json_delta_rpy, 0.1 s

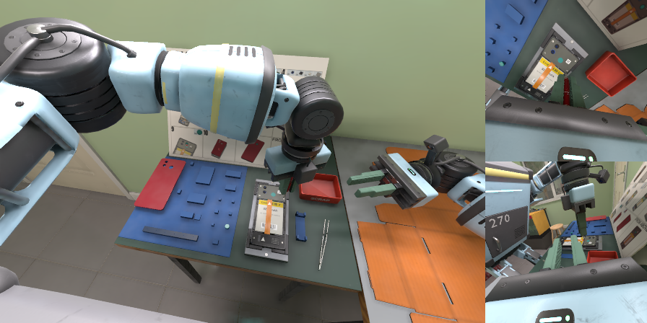R 477 -191 111, -32 95 0, 95 32 0, 20. L 479 -52 73, -1 0 -100, 44 -90 0, 10. Base. Head 9 49. Camera 223 12 439, 65 10 -75, 15 -99 0

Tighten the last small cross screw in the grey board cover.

{"left": {"position": {"x": 0.4, "y": -0.4, "z": 0.4}, "rotation": {"roll": 0.0, "pitch": 0.0, "yaw": 13.0}, "grip": 0.00}}
